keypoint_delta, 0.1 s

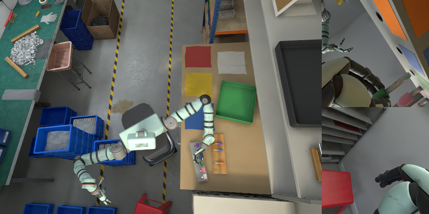R -562 1395 -93, 0 100 0, 48 0 -88, 81, tips 13 -10 103, 18 89 104, 3 90 105. L 94 1503 128, 9 19 -98, 100 1 9, 13, tips 14 -25 104, 18 -51 106, 4 -52 105. Base. Camera 1592, -12 92 37, 99 13 0

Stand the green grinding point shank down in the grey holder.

R500500500500500500500500500 L500506500487496499513495501t502486496i499510497m500504498
